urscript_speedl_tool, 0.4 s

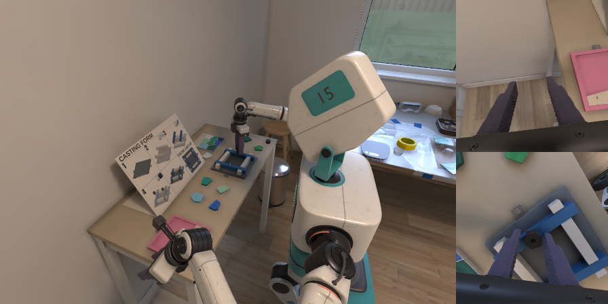R 58 789 1163, 0 100 0, 35 0 -94, 37. L -224 687 426, -58 77 27, 41 0 91, 50. Base. Camera 844, 0 57 82, 100 0 0

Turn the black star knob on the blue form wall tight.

speedl(in_tool([0.000, 0.000, 0.000, 0.00, 0.00, -1.80]), a=5) # right
rq_move(181) # right
speedl(in_tool([0.000, 0.000, 0.000, 0.00, 0.00, 0.00]), a=5) # left
rq_move(156) # left
set_base([0.000, 0.000, 0.000])
